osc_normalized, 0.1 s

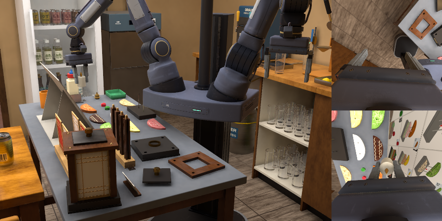R 228 -499 195, 6 12 -99, 90 -44 0, 36. L 321 421 338, 0 0 -100, 0 -100 0, 110. Base. Camera 1488 630 584, -84 -46 -31, -48 88 1

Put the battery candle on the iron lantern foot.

[0.040, 0.138, -0.035, 0.000, 0.000, 0.000, 0.51, 0.000, 0.000, 0.000, 0.000, 0.000, 0.000, -1.00, 0.000, 0.000, 0.000]
